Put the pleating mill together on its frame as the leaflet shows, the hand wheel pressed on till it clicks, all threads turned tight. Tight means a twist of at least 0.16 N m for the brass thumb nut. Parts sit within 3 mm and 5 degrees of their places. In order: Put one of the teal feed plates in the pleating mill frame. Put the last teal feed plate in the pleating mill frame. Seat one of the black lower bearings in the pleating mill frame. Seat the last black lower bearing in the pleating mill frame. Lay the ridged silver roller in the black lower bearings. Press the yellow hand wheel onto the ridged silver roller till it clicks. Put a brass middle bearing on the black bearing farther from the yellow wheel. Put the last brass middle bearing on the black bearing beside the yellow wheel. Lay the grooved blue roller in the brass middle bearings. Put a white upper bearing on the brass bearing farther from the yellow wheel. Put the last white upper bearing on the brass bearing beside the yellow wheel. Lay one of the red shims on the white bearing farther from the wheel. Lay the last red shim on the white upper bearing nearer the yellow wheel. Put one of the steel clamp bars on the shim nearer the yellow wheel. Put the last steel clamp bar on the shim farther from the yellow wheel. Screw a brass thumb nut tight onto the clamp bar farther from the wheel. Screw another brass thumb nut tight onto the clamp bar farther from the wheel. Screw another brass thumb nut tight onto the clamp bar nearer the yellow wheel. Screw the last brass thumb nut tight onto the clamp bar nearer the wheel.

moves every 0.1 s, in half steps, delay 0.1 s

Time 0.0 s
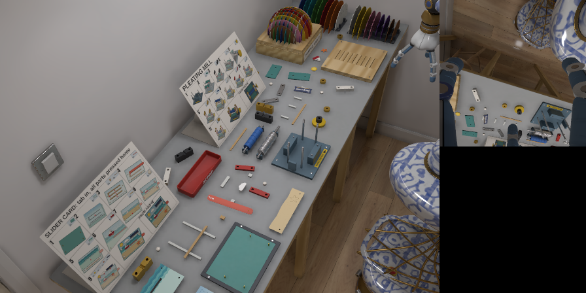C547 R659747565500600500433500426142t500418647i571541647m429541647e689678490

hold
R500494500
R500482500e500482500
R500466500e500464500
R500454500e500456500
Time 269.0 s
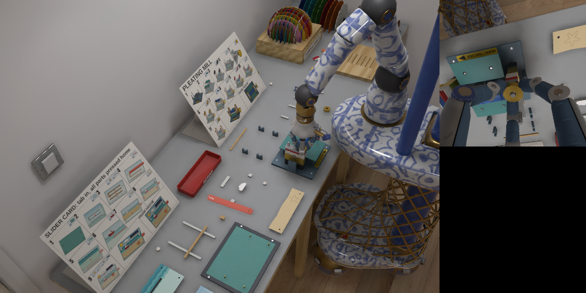C547 R550790512500600500401500483021t500482646i517508646m484509645e599664526

R498498502500614500500e512504477
R500498502500616500500
R498498500502616500500i481493489m514491492
R498498502502616500500
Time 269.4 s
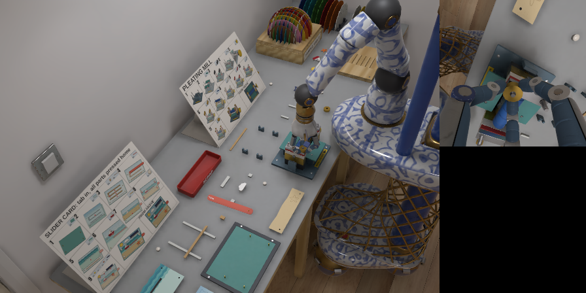C547 R550790512500600500423501563021t500481646i517508646m484509645e601665522

R498498502502616502500
R500500502502616502500
R500498504500616500500
R500498504500616500500i483493491m517493492
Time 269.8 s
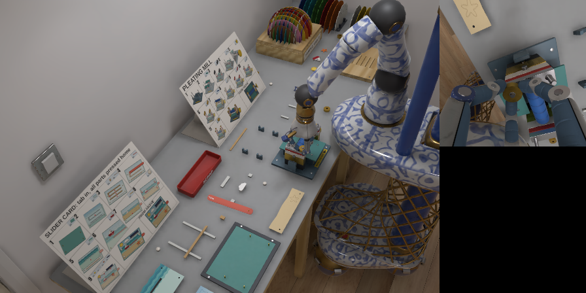C547 R550790512500600500498500600021t500481646i516508645m483508646e602666517

R500500504502616500500e513510463
R500500504502616500500
R500498504502606500500
R500498504502594500500i481496491m514487491
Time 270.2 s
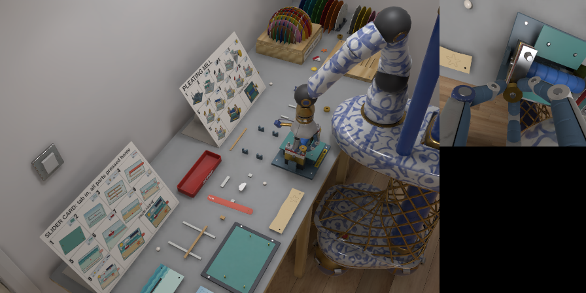C547 R549790512500600500574500567020t500482646i516505645m485512646e605668510

R502500502502580500500i482500492m513484490
R502500502500570500500i481503492m512481490
R502500502500564500500i481505492m510479490e512514469
R502500502502564500500i480506493m509477491e518526447
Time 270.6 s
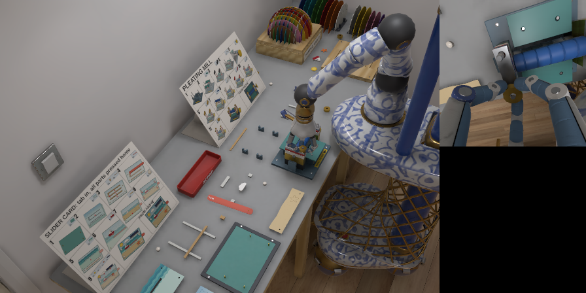C547 R549790512500600499599500517021t500482646i517501644m487516645e606670505

R502500502500480500500i477508492m507476491e495494514
R502500506i474510491m507476491
Rt501510495m515488491
Rt501509495m521495490
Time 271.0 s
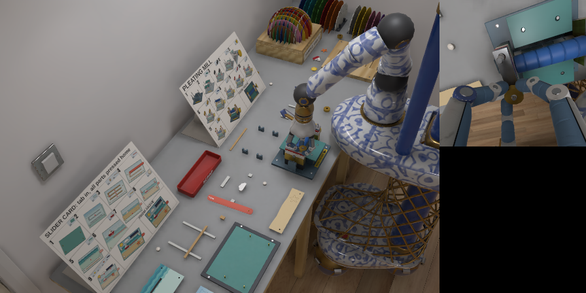C547 R549790512500600499598500520019t500485645i515505644m478501646e606670505

hold
R506500500500504500500
R506500500500514500500t501508496m520496491
R506500500500518498500
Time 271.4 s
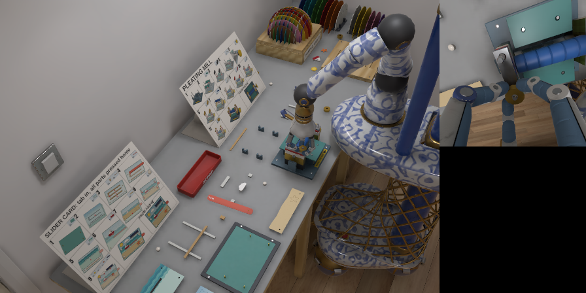C547 R549790512499600499598501518019t500485644i516505645m479503646e606670504

hold
Rt501507497m521495491
Rm521495490
hold
R508500501500506500500
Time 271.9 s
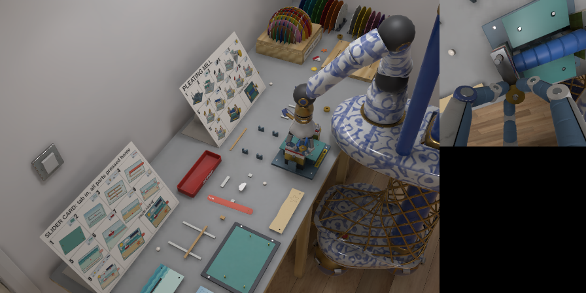C547 R548790512500600499599500511019t500486644i516505645m480505646e606671504

R508500501500516500500t500506497m521495490
R508500501502520498500i477505491e507508480
Rm522495490e507508482
R508500501
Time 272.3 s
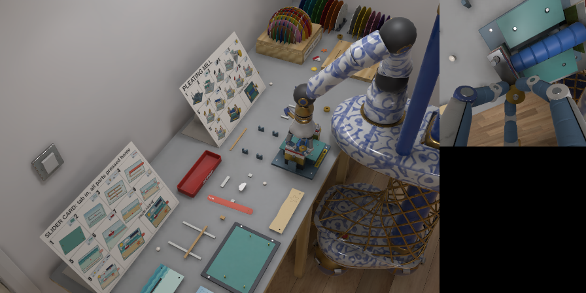C547 R548790512500600499600500501019t500486644i517504645m480507646e607671502

Rt500505497
Rm522494489
R508500501500508500500e505504488
R508500501500526500500e512518467
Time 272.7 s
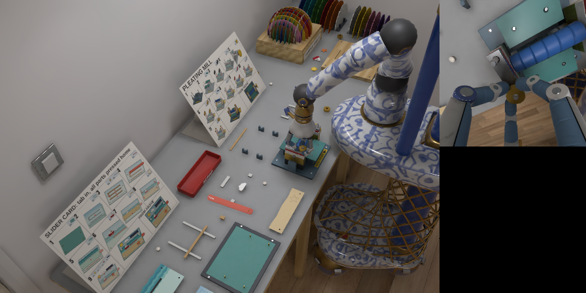C547 R548790512500600499600500500019t500486644i517503645m480508646e607672501

R508500501500530498500e513524461
R508500501500516498500e508516476
Rt500504498m522491489e505504492
hold
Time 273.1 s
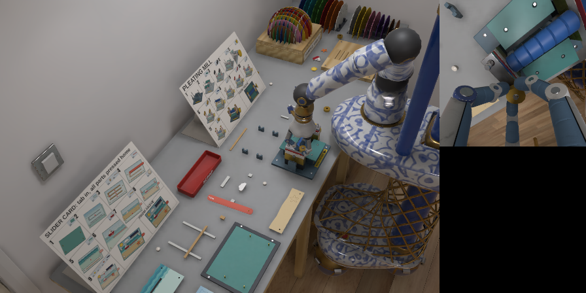C547 R548790512500600499599500484019t500486644i516501644m481510646e609675495

hold
R502498500500500500500
Rm522490488
hold
Rt500503499
R500500500500500500500
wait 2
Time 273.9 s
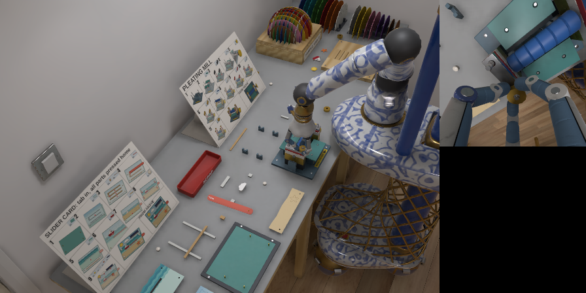C547 R548790512499600498599501484018t500487643i516502645m481511647e609675495

Rm522488487
Rt500501499i483502493m517491491
R506500500502494500500t500501500i495501499m506497498
R510500499502490498500t500499500i500501500m500500501
R508500499500488498500t500499500i501502500m499501500
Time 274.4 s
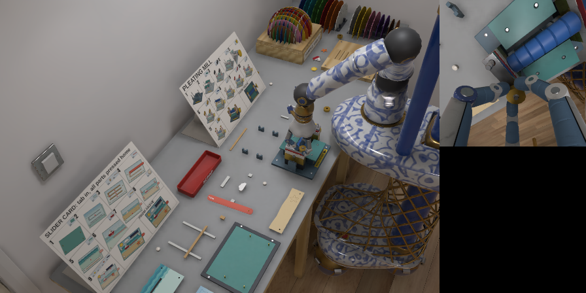C547 R548790512499600499599501487020t500486644i517501645m480510647e609675495

R506500498500486498500t500499499i501503500m499502500
Rt500499499i501503500m498502499
Rt500498499i503503500m497503500
Ri503503500m499501500
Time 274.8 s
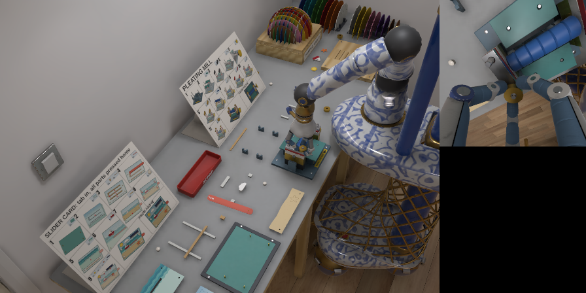C547 R549790512500600499600500494026t500482644i519503645m478512647e609674496

R500500500i502502500
R500500500500492500500
R500500500500452500500m501500500
R502500500500408500500i499500500
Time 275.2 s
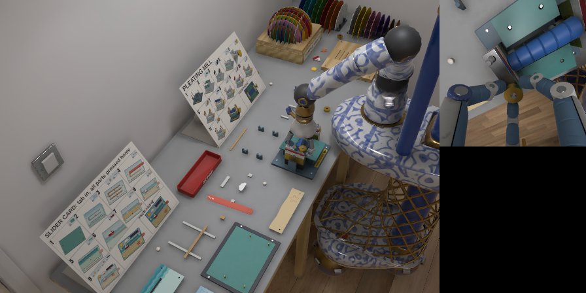C547 R549790512500600499600500501029t500481644i522505645m477513647e609674496

R502500502498388502500t500501500
R502500502498384502500
R500498500500384500500t500502500
R502498498500386500500t500495502i498505502m502498500
